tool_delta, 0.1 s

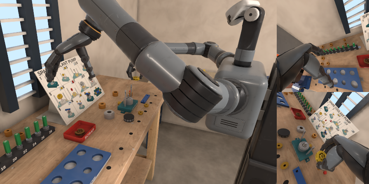R 4 424 1184, 0 100 -1, -98 0 -19, 39, tips 16 17 123, 26 72 125, 6 72 125, -13 42 57. L -196 215 600, 0 100 0, 98 0 19, 96, tips 17 13 122, 29 -106 123, 6 -107 125, -18 -107 121. Base. Camera 588, 2 41 91, 100 -5 0

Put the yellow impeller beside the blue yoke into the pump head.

R542529501500500500485t501510499i500495499m500494498r500500500 L500500500 B500500500
